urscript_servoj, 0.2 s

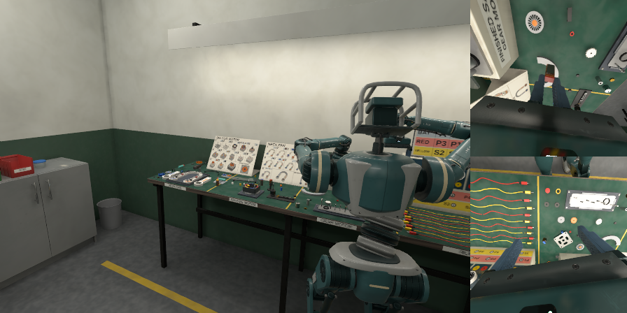R joints 136 48 -98 120 -50 98 -107, 310 -168 308, 0 0 -100, 0 100 0, 110. L joints 98 10 -91 69 -96 100 -56, 554 63 162, 13 21 -97, -92 40 -3, 17. Torso joints 329. Base. Camera -1031 352 611, 95 19 -23, 20 -98 2
servoj([2.3705, 0.8349, -1.7026, 2.0884, -0.8762, 1.7107, -1.8741]) # right
rq_move(0) # right
servoj([1.7018, 0.1793, -1.5800, 1.2054, -1.6791, 1.7480, -0.9732]) # left
rq_move(216) # left
set_torso([0.329])
set_base([0.000, 0.000, 0.0000])

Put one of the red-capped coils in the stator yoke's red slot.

servoj([1.7045, 0.3423, -1.5815, 1.3539, -1.6784, 1.7514, -0.9810]) # left
rq_move(237) # left
set_base([0.000, 0.000, -0.0004])
